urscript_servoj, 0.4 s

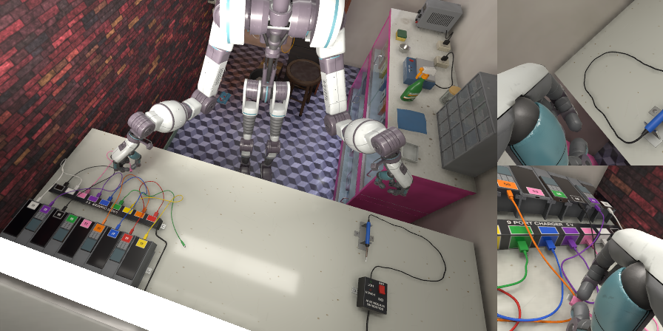R joints 12 15 32 109 -5 -82 31, 527 -643 65, 14 -2 -99, 49 -87 9, 0, tips 27 43 134, 27 69 136, 9 56 79. L joints 30 18 9 111 -15 -111 39, 621 483 201, 0 1 -100, -50 -87 -1, 3, tips 24 -41 133, 27 -75 135, 9 -55 93. Torso joints 568. Base. Camera 1072 -109 1102, -50 2 -86, -4 100 5
servoj([0.2068, 0.2680, 0.5594, 1.8986, -0.0910, -1.4234, 0.5423]) # right
rq_move(255) # right
set_thumb([0.027, 0.043, 0.134]) # right
set_index([0.027, 0.069, 0.136]) # right
set_middle([0.009, 0.056, 0.079]) # right
servoj([0.5258, 0.3207, 0.1577, 1.9401, -0.2560, -1.9293, 0.6744]) # left
rq_move(249) # left
set_thumb([0.024, -0.041, 0.133]) # left
set_index([0.027, -0.075, 0.135]) # left
set_middle([0.009, -0.055, 0.093]) # left
set_torso([0.568])
set_base([0.000, 0.000, 0.0000])

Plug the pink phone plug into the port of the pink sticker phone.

servoj([0.0424, 0.2473, 0.5958, 1.9608, 0.1020, -1.3030, 0.4016]) # right
set_thumb([0.027, 0.055, 0.127]) # right
set_index([0.029, 0.057, 0.129]) # right
servoj([0.5265, 0.3206, 0.1555, 1.9372, -0.2578, -1.9283, 0.6751]) # left
set_thumb([0.024, -0.042, 0.134]) # left
set_index([0.027, -0.075, 0.136]) # left
set_middle([0.009, -0.055, 0.094]) # left
set_base([0.000, 0.000, 0.0003])
